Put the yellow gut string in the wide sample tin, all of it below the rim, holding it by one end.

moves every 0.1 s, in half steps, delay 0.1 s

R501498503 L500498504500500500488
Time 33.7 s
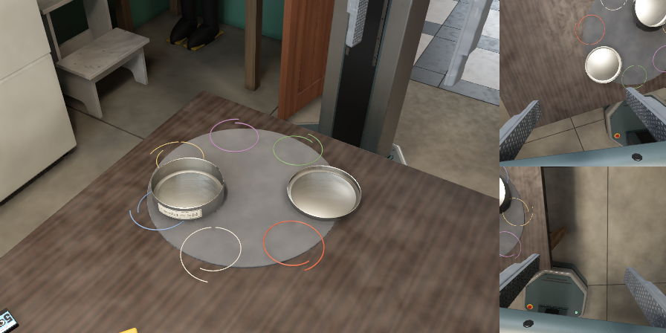C543 R432589464500600500426500567128e418533547 L544587384500600500425500566128e625533408

L489504508500496500500
L471514512500492500489
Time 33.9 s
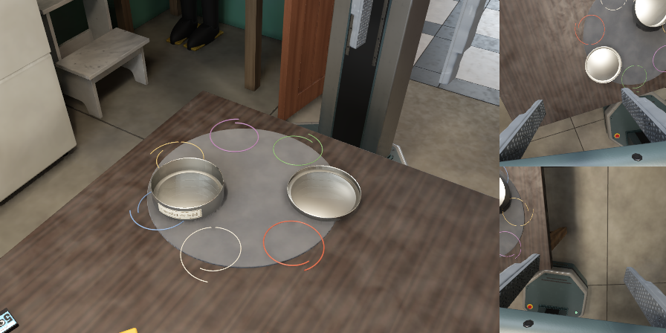C543 R432589464500600500426500567128e418533547 L544587384500600500425500566116e625533408

L443530523500486500500
L414546532500484500488
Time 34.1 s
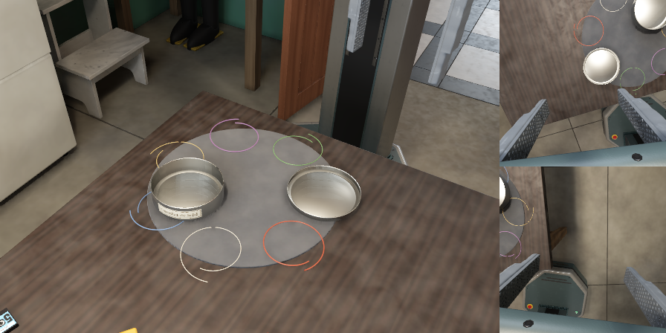C543 R432589464500600500426500567128e418533547 L541589385500600500423500564104e624533407

L391560541500482500500
L381566545500480500489e389510488
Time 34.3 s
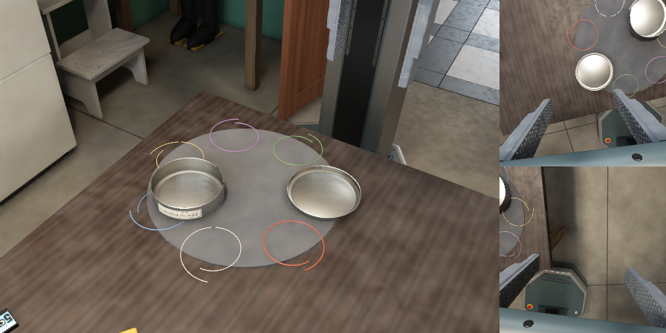C543 R432589464500600500426500567128e418533547 L533594388500600500420500560093e618534406

L377568547499478502500
R500498504 L377568547499476502488
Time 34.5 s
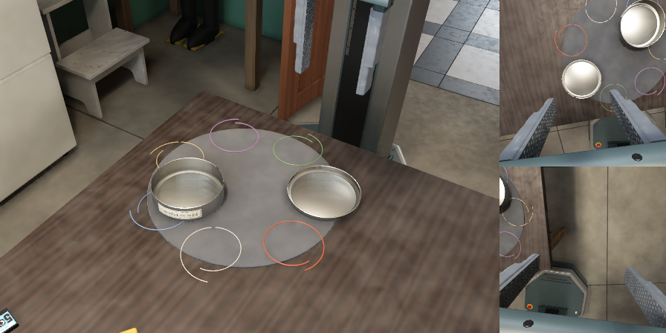C543 R432589464500600500426500567128e418533547 L522600392501600501416500555082e609535405

L377568547499476502500
L378568546499474502488
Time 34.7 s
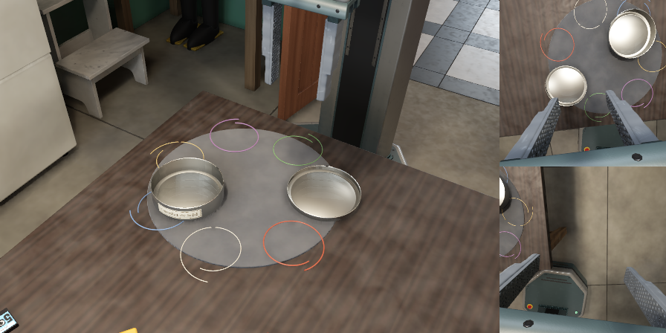C543 R432589464500600500426500567128e418533547 L511606396501600500412500548070e598536405

L378570546499474502500
L376570545499474502488
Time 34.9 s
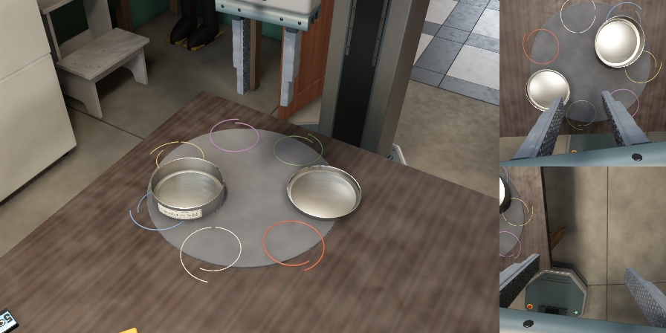C543 R432589464500600500426500567128e418533547 L500613400501600501409500541058e587539405

L375570547499476502500
L375568547499476502500e367542540
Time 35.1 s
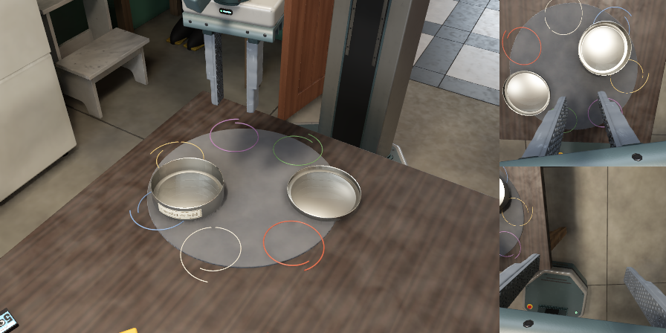C543 R432589464500600500426500567128e418533547 L488619404501600501406501533046e576543407

L378570546497476501500e369542550
L381572545497476501500
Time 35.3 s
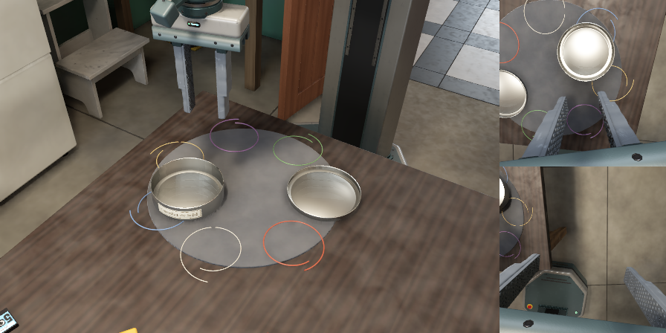C543 R431589464500600500426500567128e418533547 L477626408501600501403501526046e564546410

L392582539498478504500
L408596532498480504500
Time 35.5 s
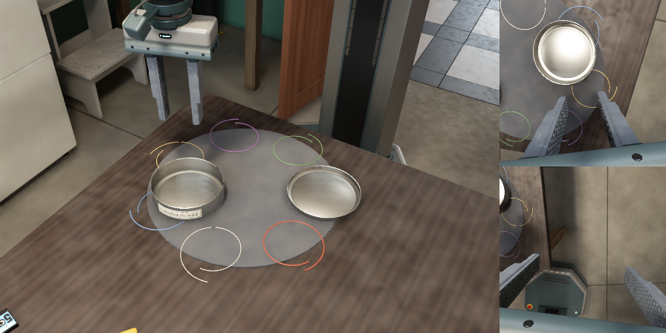C543 R431589464500600500426500567128e418533547 L466633412501600501402501519046e553550416

L437594522498482504500
L464580513499484502500
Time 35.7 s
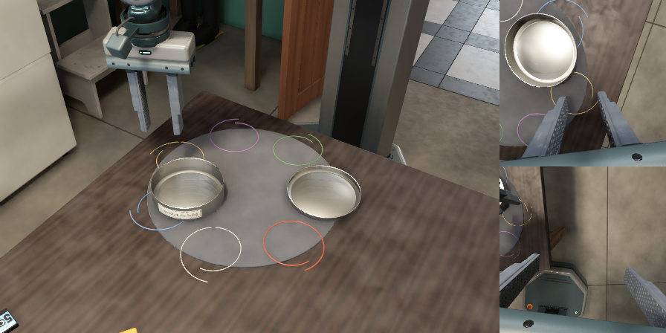C543 R431589464500600500426500567128e418533547 L458642415501600501401501513046e543556421

L487552504499488502500
hold
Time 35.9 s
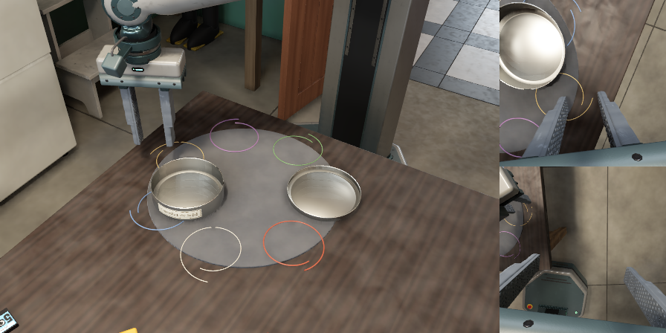C543 R431589464500600500426500567128e418533547 L455649416501600501400501508046e538561424

L503506499
hold
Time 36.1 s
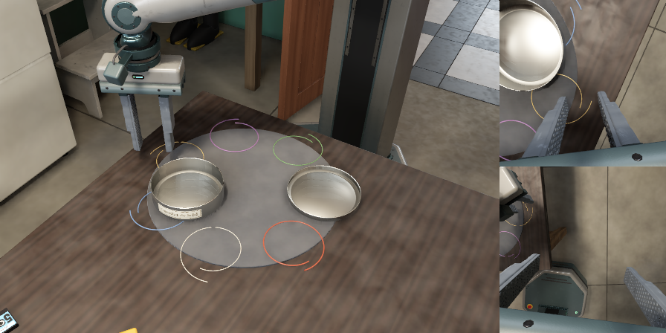C543 R431589464500600500426500567128e418533547 L455651416501600501400501506046e537564425

hold
hold
hold
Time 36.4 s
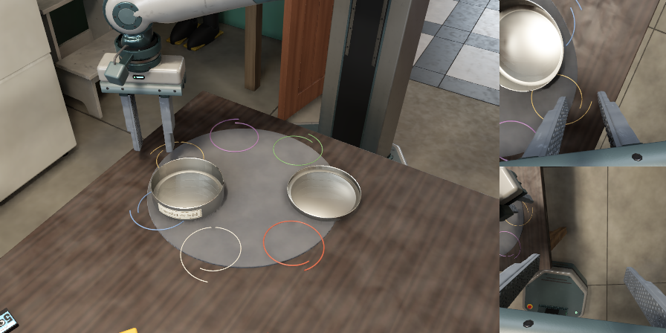C543 R431589464500600500426500567128e418533548 L455651416500600500400500506046e538564425

hold
L506494501
hold
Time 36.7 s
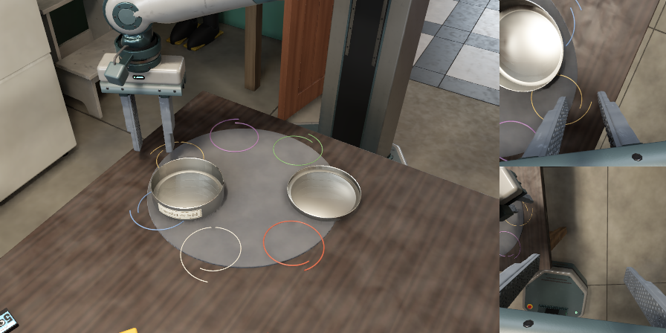C543 R431589464500600500426500567128e418533548 L455651416500600500400500506046e538564425

hold
hold
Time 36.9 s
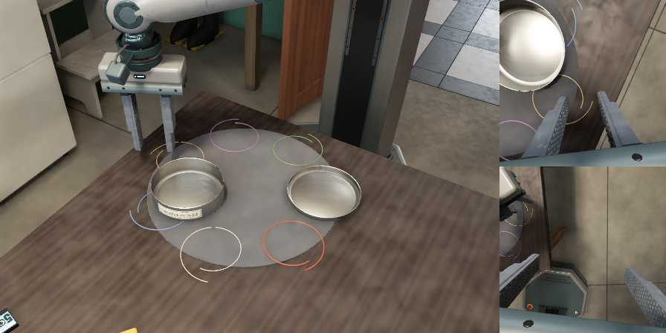C543 R431589464500600500426500567128e418533547 L455651416500600500400500506046e538563425

L503498504500500500470
L503500504
L502504501499498502500
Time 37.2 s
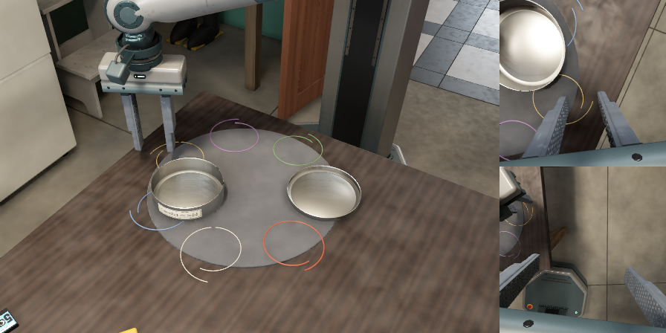C543 R431589464500600500426500567128e418533547 L455651416500600500400500506046e538563425

L503508499
L503510499
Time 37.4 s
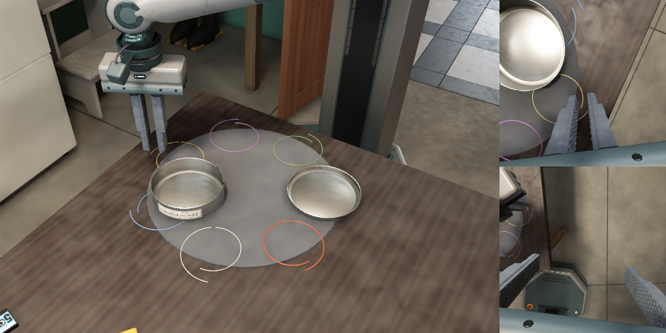C543 R431589464500600500426500567128e418533547 L455651416500600500400500506016e538563425

L504510500500498500500
L504510502
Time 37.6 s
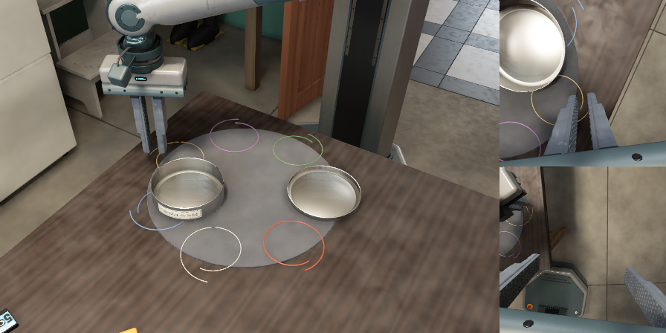C543 R431589464500600500426500567128e418533547 L455652416500600500400500505016e539564424

L504510502498498499500
L504510500498498499500
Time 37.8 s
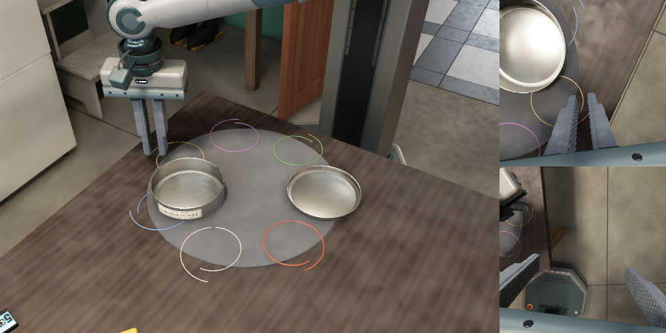C543 R431589464500600500426500567128e418533547 L455653416500600500400500505016e538565425

L503510499
L503510499500498500500
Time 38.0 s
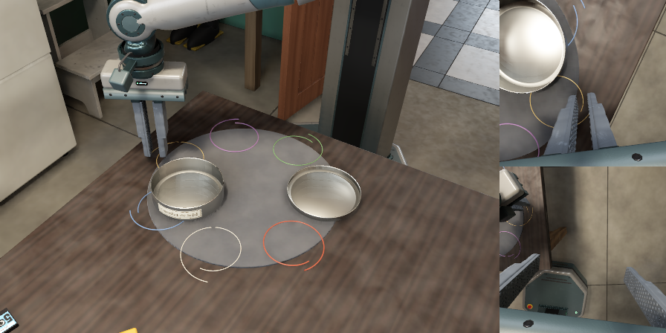C543 R431589464500600500426500567128e418533547 L455654416500600500400500504016e538565425

L502510501
L502510501
